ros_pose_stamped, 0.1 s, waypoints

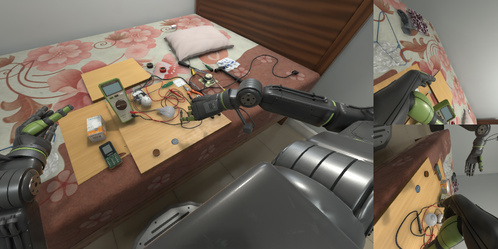R 399 -286 631, 65 -9 -76, 14 99 0, 72, tips 15 -12 123, 16 105 124, 6 43 74, -10 40 67, -21 39 59. L 526 107 764, 67 -74 0, -70 -63 34, 96, tips 15 12 123, 21 -106 124, 4 -106 125, -13 -107 122, -28 -104 102. Camera 83 -42 1069, 52 -33 -78, -54 -84 0
right_pose: {position: {x: 0.3988, y: -0.2857, z: 0.6308}, orientation: {x: 0.064, y: 0.935, z: -0.026, w: 0.349}}
right_gripper: {position: 0.0717}
right_thumb: {thumb_x: 0.0151, thumb_y: -0.0123, thumb_z: 0.1230}
right_index: {index_x: 0.0156, index_y: 0.1055, index_z: 0.1238}
right_middle: {middle_x: 0.0059, middle_y: 0.0433, middle_z: 0.0740}
right_ring: {ring_x: -0.0101, ring_y: 0.0398, ring_z: 0.0665}
right_little: {little_x: -0.0211, little_y: 0.0388, little_z: 0.0593}
left_pose: {position: {x: 0.5258, y: 0.1072, z: 0.7644}, orientation: {x: 0.687, y: -0.170, z: 0.585, w: 0.395}}
left_gripper: {position: 0.0960}
left_thumb: {thumb_x: 0.0150, thumb_y: 0.0120, thumb_z: 0.1231}
left_index: {index_x: 0.0211, index_y: -0.1056, index_z: 0.1242}
left_middle: {middle_x: 0.0040, middle_y: -0.1062, middle_z: 0.1253}
left_ring: {ring_x: -0.0126, ring_y: -0.1069, ring_z: 0.1215}
left_little: {little_x: -0.0282, little_y: -0.1044, little_z: 0.1022}

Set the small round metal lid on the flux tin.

right_pose: {position: {x: 0.3982, y: -0.2771, z: 0.6260}, orientation: {x: 0.069, y: 0.935, z: -0.022, w: 0.347}}
right_gripper: {position: 0.0639}
right_thumb: {thumb_x: 0.0151, thumb_y: -0.0033, thumb_z: 0.1240}
right_index: {index_x: 0.0156, index_y: 0.0965, index_z: 0.1248}
right_middle: {middle_x: 0.0059, middle_y: 0.0433, middle_z: 0.0739}
right_ring: {ring_x: -0.0101, ring_y: 0.0399, ring_z: 0.0662}
right_little: {little_x: -0.0208, little_y: 0.0388, little_z: 0.0593}
left_pose: {position: {x: 0.5256, y: 0.1072, z: 0.7646}, orientation: {x: 0.687, y: -0.170, z: 0.585, w: 0.395}}
